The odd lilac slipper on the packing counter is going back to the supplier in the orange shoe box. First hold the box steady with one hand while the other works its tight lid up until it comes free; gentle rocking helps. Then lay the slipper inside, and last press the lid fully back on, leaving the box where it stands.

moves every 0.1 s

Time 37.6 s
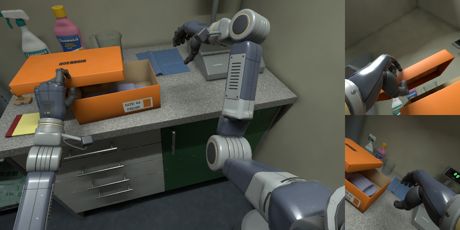C546 R508575392462587530455454577057t516511625i521582626m504583625r488585622l472586609e536604313 L425585366500514599502599486018t515477608i517432609m506455563r490457556l478458551e428634240

Rt499498500i500503500m500501500 L537501513500498498500e531503515
L536501513500497498500t502484492e530501515
Rt500499500 L537500514500497498500e531499515
L533500512500498499500
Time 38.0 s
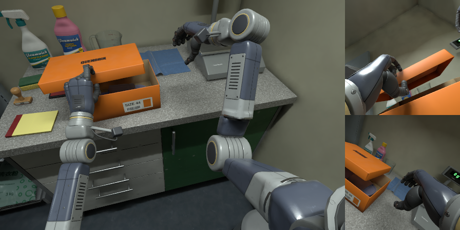C546 R508575392463588530455455577060t515509625i521584626m504584625r488585622l472586609e536604313 L441586372497515599506599485018t516477607i517432609m506455563r490457556l478458551e441634247

L526500509500498499500
L515500505
L506498501
hold
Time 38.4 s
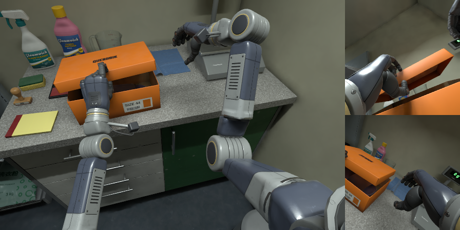C546 R508575391463588530455455577060t515509624i521584626m504584625r488585622l472586609e535605313 L448587375495515599507599485018t516477607i517432609m506455563r490457556l478458551e448634249

L500499498
hold
hold
hold
R498499499
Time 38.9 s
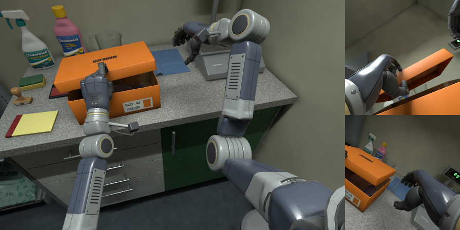C546 R508575392463588530455455577060t515509624i521584626m504584625r488585622l472586609e536605313 L448587375495515599507599485018t516477607i517432609m506455563r490457556l478458551e448634249

hold
hold
hold
R494499499t500505500i500495500m500495500r500495500l500496500 L501503498
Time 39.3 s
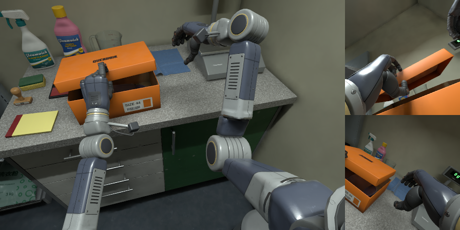C546 R507575392463588530455455577060t515509624i521584626m504584625r488585622l472586609e535604313 L448587375495515599507599485018t516477607i517432609m506455563r490457556l478458551e448634249

R487499500502500500500t500512500i500489500m500488500r500488500l500489500 L501508497501500501500
R480498501503500500500t500512500i500488500m500488500r500488500l500489500 L500512497
R474499501503500499500t500511500i500488500m500488500r500488500l500490499 L500512497500501501500
R471499501503500499500t500510500i500487500m500488500r500488500l500489500 L502511498500501501500
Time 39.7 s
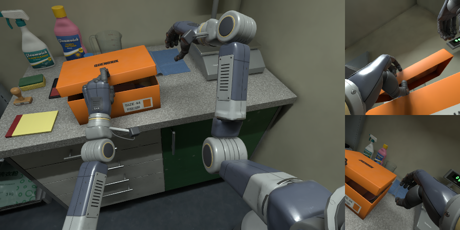C546 R499575393463587533455452575034t515522624i521571626m504571625r488571622l472574609e532605312 L449592375496515599506599486018t516477607i517432609m506455563r490457556l478458551e446635247

R471499501504500500500t500509500i500491500m500490500r500490500l500489500 L502509498
R473498502504500500500t500509500i500493500m500495500r500495500l500495500 L504504497
R473499502504500499500t500504500m500497500r500497500l500497500 L506501496
R472498502504499499500t500499500m500499500 L506501495
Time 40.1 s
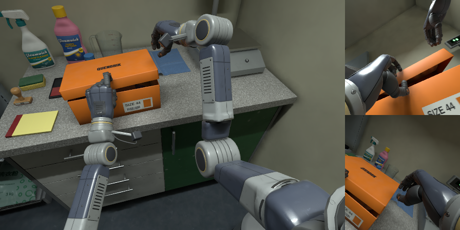C546 R487575394464585537454449573014t515532625i521561626m504561625r488562622l472564609e528605311 L450594374496515599505599486018t516477607i517432609m506455563r490457556l478458551e446635246

R472499502504499500500t500504499i500497499m500498500 L505502496501500501500
R472498501504500500500t500502500i500500499m500499500 L504506497502500502500
R472499501504500500500i500501500m500500499 L502509498503500503500
R473498502504500500500m500501500 L501510498504500503500
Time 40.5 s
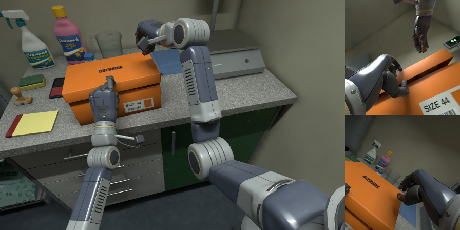C546 R474574395464583542453445569011t515533624i521560625m504560625r488561622l472563609e523604309 L452597373495512599503599488018t516477607i517432609m506455563r490457556l478458551e446635244

R473499502504500499500 L501510498503500503500
R474500501504500499500 L501511498502500503500
R475502501503500500500 L501510498502500502500
R477505501502500500500 L500510499
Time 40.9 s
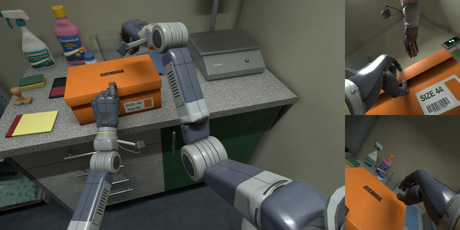C546 R462575397465582546452442566012t515533625i521561626m504561625r488561622l472563609e519603308 L452602373495508600499600492018t516477607i517432609m506455563r490457556l478458551e445635244

R479506500502500500500 L500510499501501501500
R481508500 L500508499
R481510499 L500505499500500500500
R482511499 L500502499
